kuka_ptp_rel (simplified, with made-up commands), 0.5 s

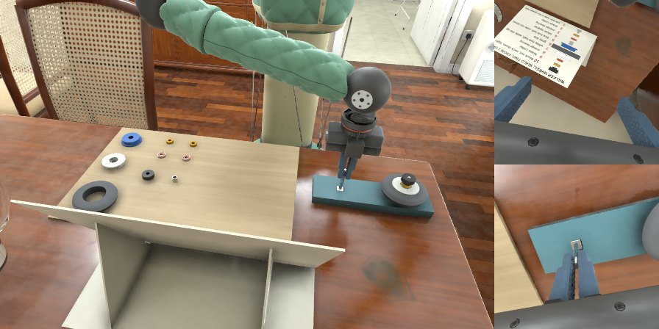R joints 80 18 -96 85 -99 80 -106, 818 65 74, 0 0 -100, 11 99 0, 7. L joints 93 31 -69 83 88 -86 53, 934 76 512, 30 -33 -90, 5 94 -33, 110. Torso joints 682. Camera 1414 -126 578, -77 -5 -64, -7 100 1

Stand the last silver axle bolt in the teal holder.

R: PTP_REL {A1 0.05, A2 -0.03, A3 -0.01, A4 -0.05, A5 0.08, A6 0.10, A7 -0.01}
R: GRIP(23.6)
